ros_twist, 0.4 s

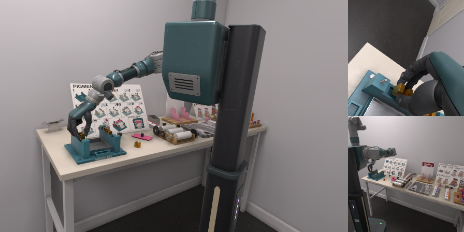R 477 131 901, -1 -6 -100, 30 95 -6, 12, tips 15 34 125, 24 60 126, 6 61 125, -10 43 56, -22 41 51. Base. Camera -265 636 1213, 51 -83 -24, -84 -54 9

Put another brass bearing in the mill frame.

twist: {linear: {x: -0.010, y: -0.004, z: -0.018}, angular: {x: 0.14, y: -0.03, z: -0.09}}
gripper: {position: 0.000}
thumb: {thumb_x: 0.005, thumb_y: 0.000, thumb_z: 0.001}
index: {index_x: 0.000, index_y: 0.000, index_z: 0.000}
middle: {middle_x: 0.000, middle_y: 0.000, middle_z: 0.000}
ring: {ring_x: 0.000, ring_y: 0.000, ring_z: 0.000}
little: {little_x: 0.000, little_y: 0.000, little_z: 0.000}
cmd_vel: {linear: {x: 0.000, y: 0.000}, angular: {z: 0.000}}
